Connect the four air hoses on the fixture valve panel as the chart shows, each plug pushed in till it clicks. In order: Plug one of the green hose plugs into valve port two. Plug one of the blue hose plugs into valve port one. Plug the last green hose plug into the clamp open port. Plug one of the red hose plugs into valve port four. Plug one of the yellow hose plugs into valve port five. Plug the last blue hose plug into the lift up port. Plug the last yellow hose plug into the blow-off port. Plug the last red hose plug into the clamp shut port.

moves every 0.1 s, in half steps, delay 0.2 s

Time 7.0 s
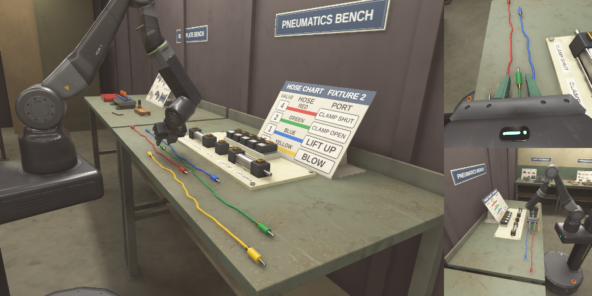C517 R445587535461565565586500551032e439458491

R497510500
R499506498
hold
hold
R497500500500500500468
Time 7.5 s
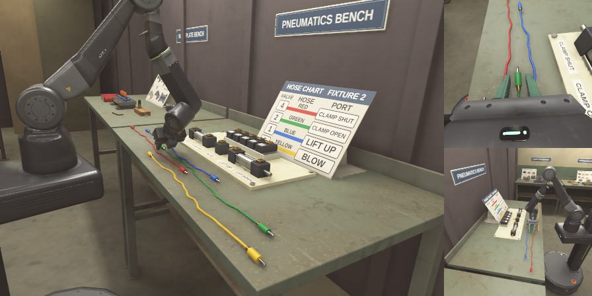C517 R444590537461565566586500551032e443461494

hold
hold
hold
hold
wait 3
R503482500498498497500
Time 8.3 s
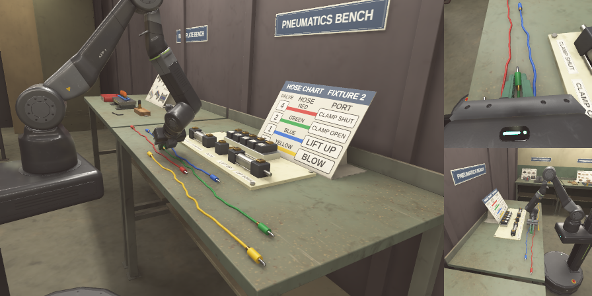C517 R444590536461564566586500551013e443461494

R508462501491494494500
R520450501481488487500
R536448502472484481500
R554450503464480474500
R567452504462478471500
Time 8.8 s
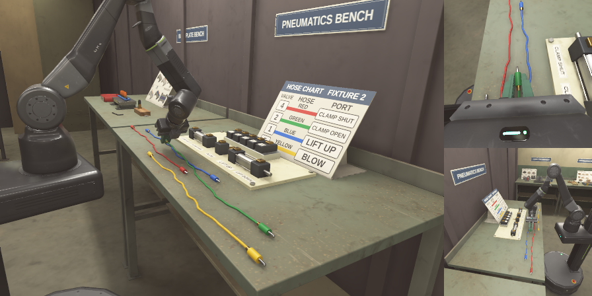C517 R449581537462575554582500558013e431453494

R575456506464476467500
R579462508465476464500
R582466508465478464500
R585468509466478463500
R587472509469476460500
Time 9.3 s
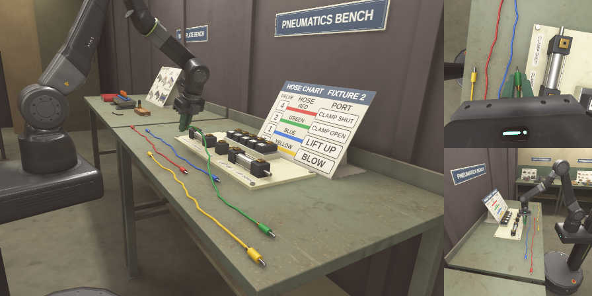C517 R469570538480596518568500574013e420449498

R589474511470476458500
R591476511472476456500
R592478513473476458500
R594480514476478456500
R595480516478476455500
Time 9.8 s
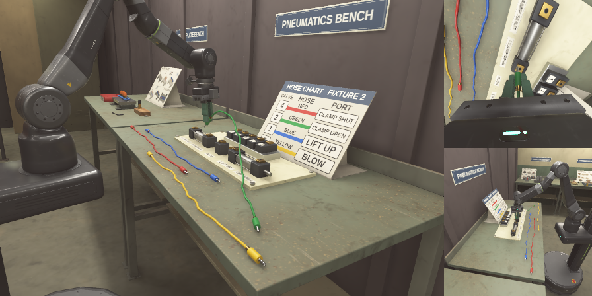C517 R491564541512599493552500585013e420451504

R593484517479476453500
R592490518482478454500
R583498520485480459500
R570508516490486468500
R549518510494492482500
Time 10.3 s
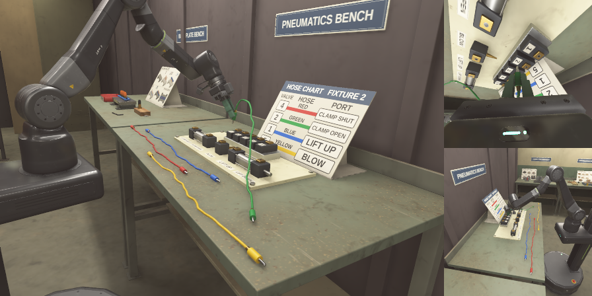C517 R518560547555582481533500595013e426459513

R528524505497496492500
R510518500
hold
hold
hold
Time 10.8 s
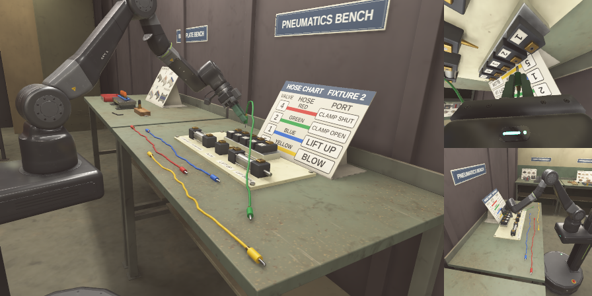C517 R525564548562576481529500596013e430464516

hold
hold
hold
R500510497
R500520497
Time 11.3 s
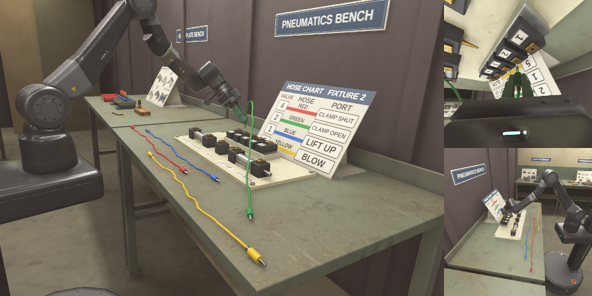C517 R525564548562576481529500596013e431464516

R500520497
R499516498
R499518498
R499520498
R499522498
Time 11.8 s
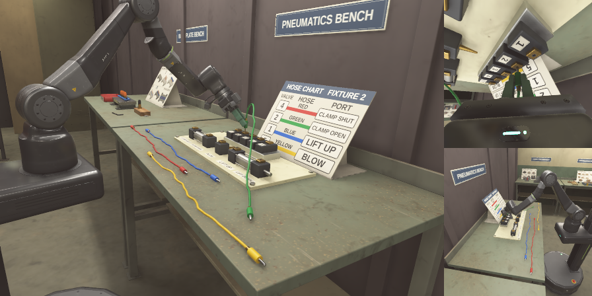C517 R525568548562576481529500596013e432466517

R499526498
R499522498
R502526499501500504500
R502528499
R500522500
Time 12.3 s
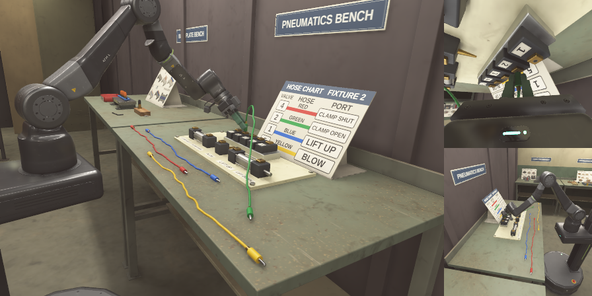C517 R525571548563575481529500596013e434468518

R500526500
hold
R500520497
R500514497
R499512498
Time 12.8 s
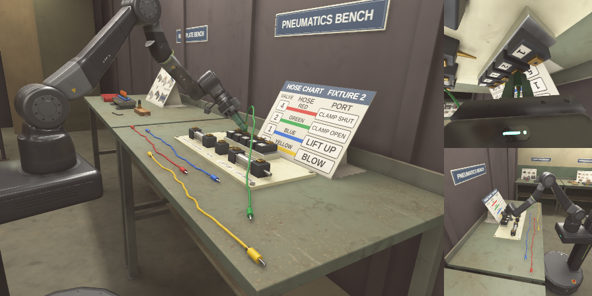C517 R525572548563575481529500596013e434468518

hold
hold
R499506498501500502500
R499500498500500500519
hold
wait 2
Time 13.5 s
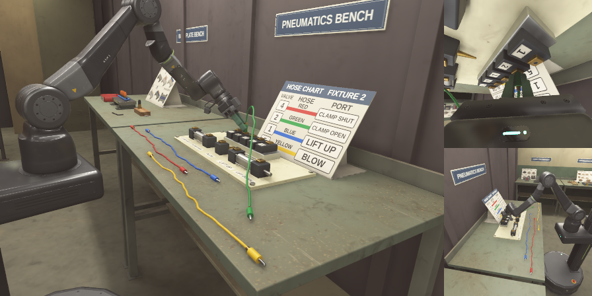C517 R525572548563576481529500596013e434468518

R496494498
R483482504
R470466509
R459444507503500508500
R453430496504502517500
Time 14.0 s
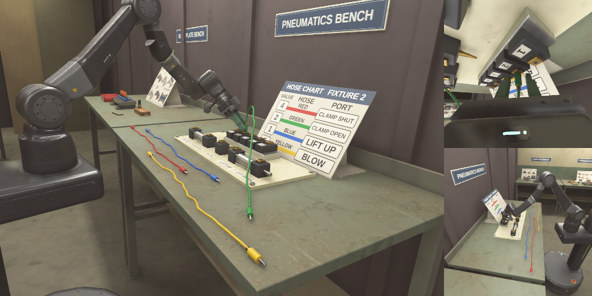C517 R524571548562576481529500596032e433467518

R452434468509502530500
R455452444513498542500
R466472438510484542500
R473488445507470534500
R478498452504462529500
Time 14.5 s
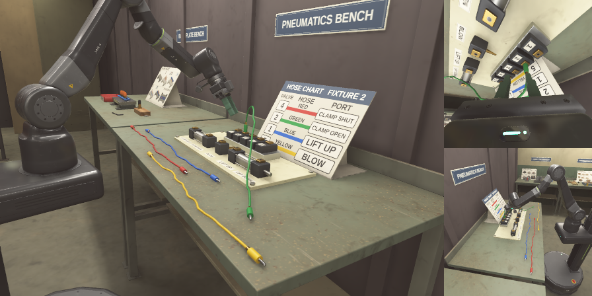C517 R513556543546588486529500596032e423454508

R480500455502458528500
R482504457501454526500
R483506456497454524500
R482506454495454523500
R480508455495454523500
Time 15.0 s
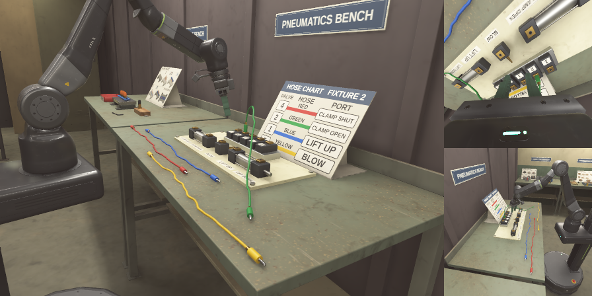C517 R507555531522598501494500600032e423449497

R482508454492454523500
R484508453491456521500
R484510453488456521500
R482512451485454520500
R484512453484454519500
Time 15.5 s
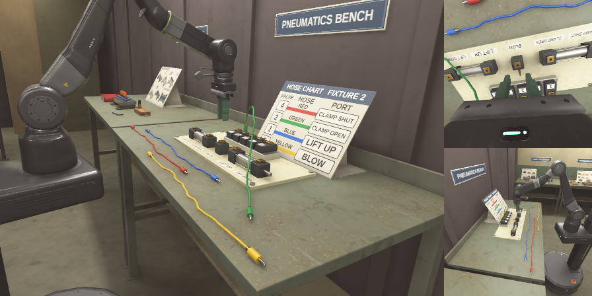C517 R503558519501600500454500589032e428450493

R485510452483456517500
R484512450482456516500
R487514450480454514500
R487512450479454512500
R487512450478456511500
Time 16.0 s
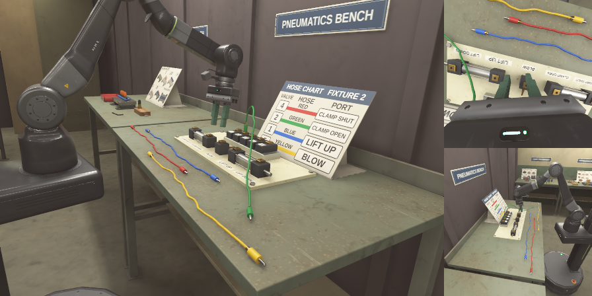C517 R499561506487598483421500562032e432453493

R490514451477456509500
R492516451476454507500
R491516453476454505500
R492514454477454502500
R495514455476456500500
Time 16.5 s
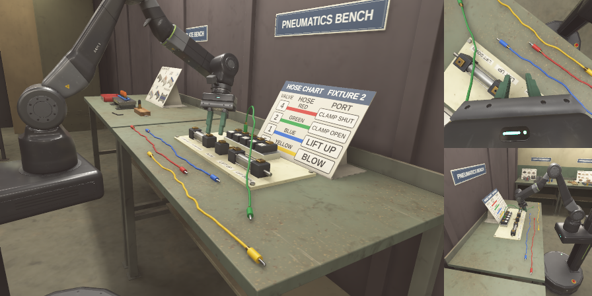C517 R496565492490590458403500524032e434455495

R495516455476456500500
R496518456476454497500
R497518458477454495500
R497520458477456492500
R498522460479456491500
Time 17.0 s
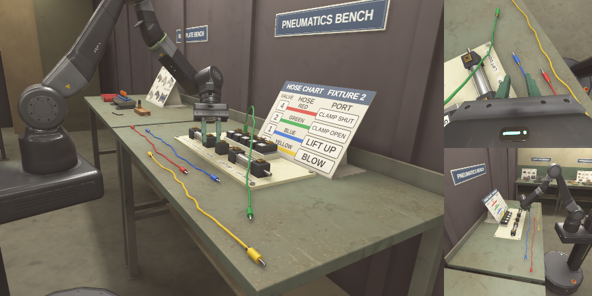C517 R495570479514577438403499477032e432455496

R497524465483462490500
R496524471487470492500
R495526476492482496500
R496528483
R497518492
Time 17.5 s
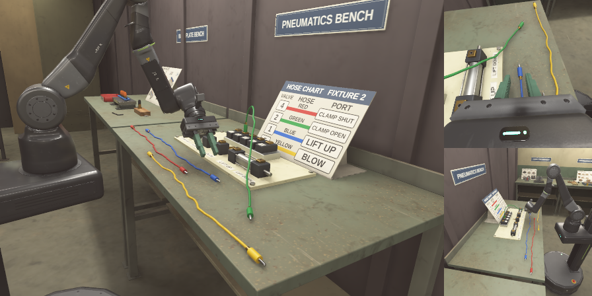C517 R495576471539565435414500448032e436456494

hold
R497498500
hold
R499500496
R509512481502502499500
R518526467
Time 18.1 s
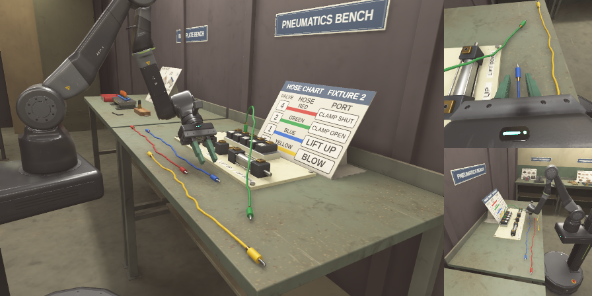C517 R495580469541564436416499446032e439458494

R520534466
R516536474
R507530485499500498500
R501520492
R499510498
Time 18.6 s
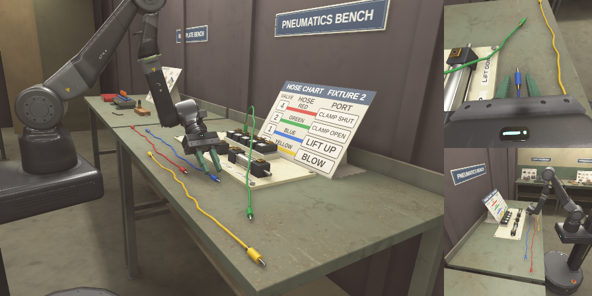C517 R499588462541565436415500447032e449465490

hold
R497500500
R497500500500500500468
hold
hold
hold
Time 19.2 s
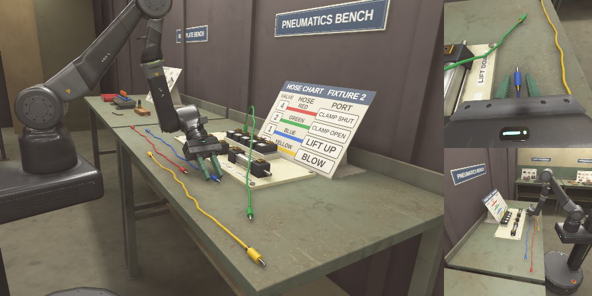C517 R499590461541564435415500447032e450466490

hold
hold
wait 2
R494478499502502499500
R490452500502506499500
R475428503500516500500
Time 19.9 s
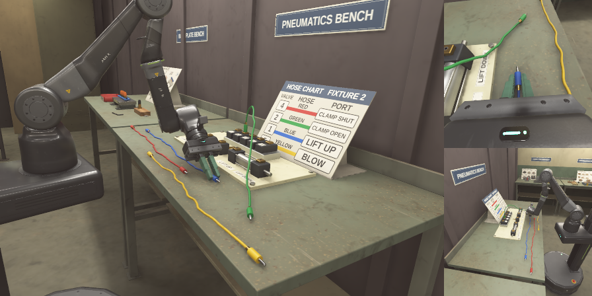C517 R499590461541564435415500447013e450466490

R464416511500528500500
R458414535501536502500
R460422558507538503500
R470442572520534508500
R484464578534530510500
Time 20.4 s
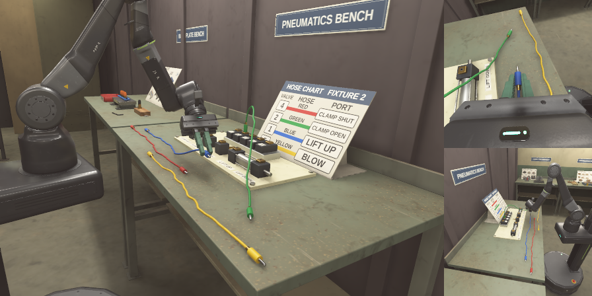C517 R491569468524566429405501469013e431453494

R495478582541528510500
R501484585545528508500
R507486586545526505500
R513488587544526503500
R517492586544528500500
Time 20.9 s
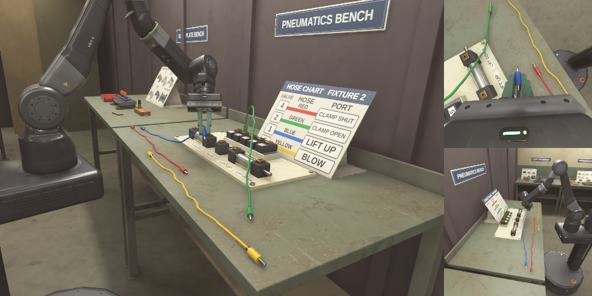C517 R490563487505587451400501492013e425449493

R521494585546528499500
R523494584545526495500
R526496585544526493500
R529496585545528490500
R532498583544528489500
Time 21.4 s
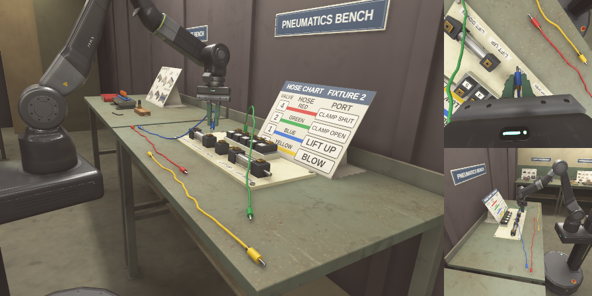C517 R496561513499600492402501519013e425449492

R533498582542526487500
R535498581543526484500
R537498579542528483500
R538498578541528481500
R541500579541526478500
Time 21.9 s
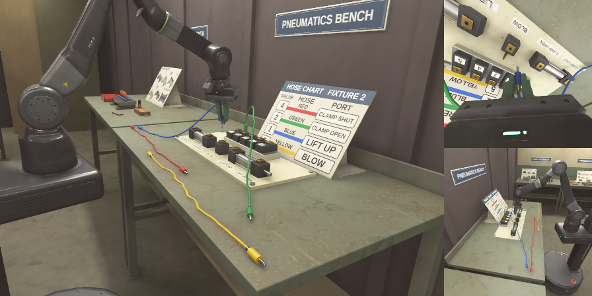C517 R504561533512596526409501541013e426449493

R540502577540524477500
R538506571532516480500
R535510563523508484500
R526514548
R515514531505500497500
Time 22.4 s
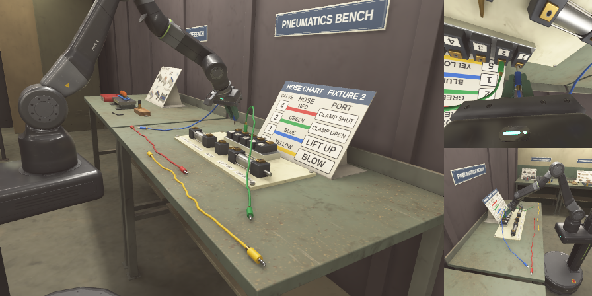C517 R516562555536578551418500558013e430454498

R506508515
hold
hold
hold
hold
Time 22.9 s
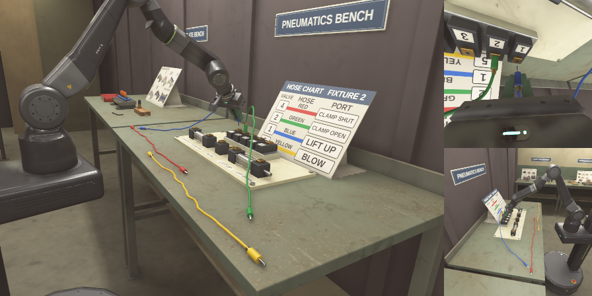C517 R519564559538576553418500558013e432456501

R497508500
R497518500
R497520500
R499516498
R498516497
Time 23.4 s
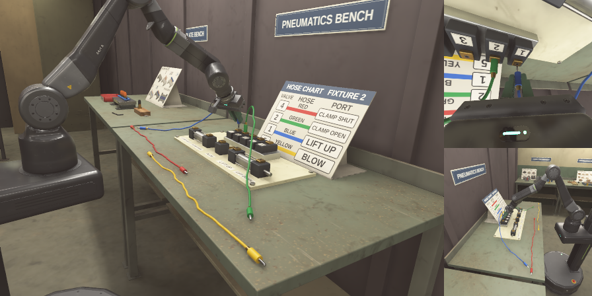C517 R518567559537576552418500558013e433457501

R497518500
R497524500498500501500
R498528501
R498522501
R500526500497500502500
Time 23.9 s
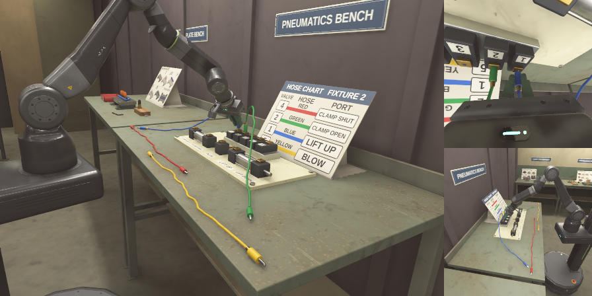C517 R518570559538576553418500558013e435459502

R500528500
R500522500
R497526500
hold
R497520500
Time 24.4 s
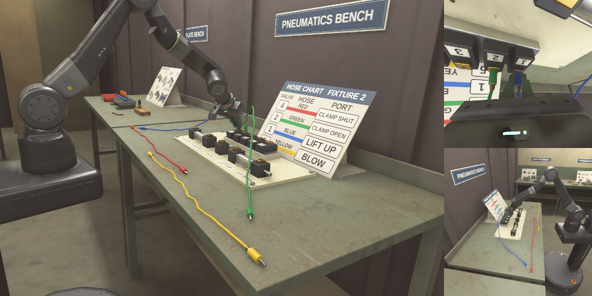C517 R518572559538576553418500558013e436460503

R497514500
R497512500
hold
hold
R499506498498500501500
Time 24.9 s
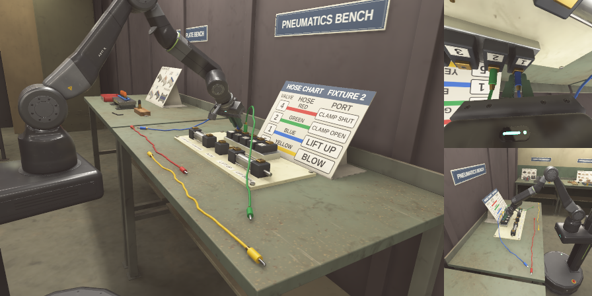C517 R518572559538576553419500558013e436460503

R499500498500500500519
hold
hold
hold
R495496496
R488492479
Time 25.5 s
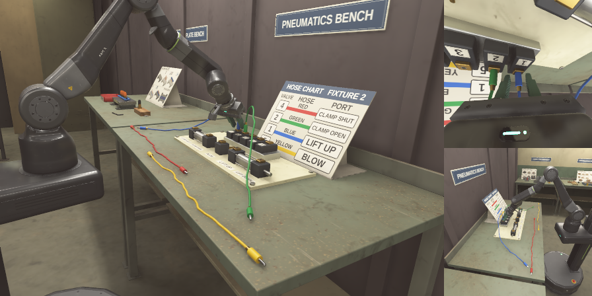C517 R519572559538576553418500558032e436460503

R482488457
R482486429500498500500
R486488407498496501500
R487492389487490509500
R492498378473484517500
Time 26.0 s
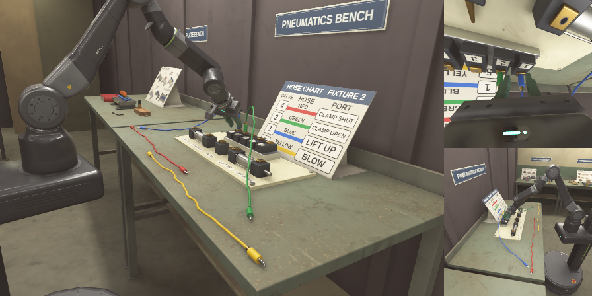C517 R516570550538576553418500558032e434456497

R496504373463482521500
R499506371457482523500
R499506368455482522500
R503506366452482522500
R506506366451482520500
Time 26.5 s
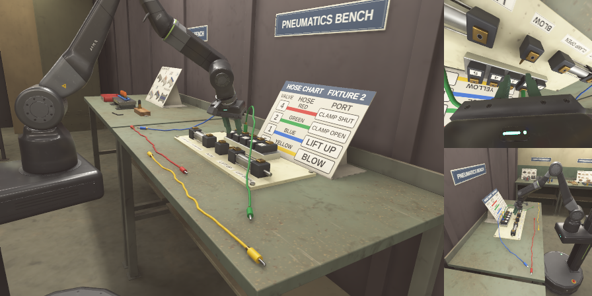C517 R514570515517593533410500544032e436453485

R507506368451484518500
R508508367451484518500
R511506367450482516500
R511508367449482511500
R511506367448482510500
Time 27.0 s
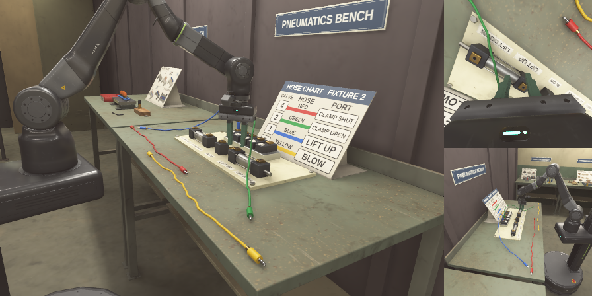C517 R515572483499600497405500531032e442457481

R514508368448482510500
R517508368449482507500
R516510371447482505500
R516510374449482504500
R515514389453486504500
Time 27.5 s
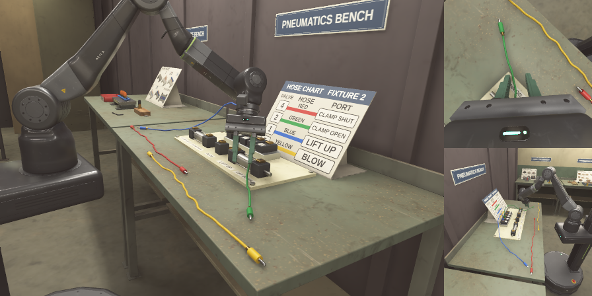C517 R519574448492588453401499515032e452465476

R514516409461492501500
R510518439474496499500
R503518463487498499500
R498510484
R499502496
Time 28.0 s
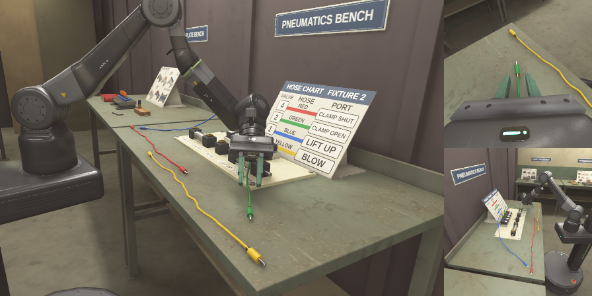C517 R523579421495566425400499506032e462475469

hold
hold
R498512480499494498500
R495528459499490498500
R494536457500492500500
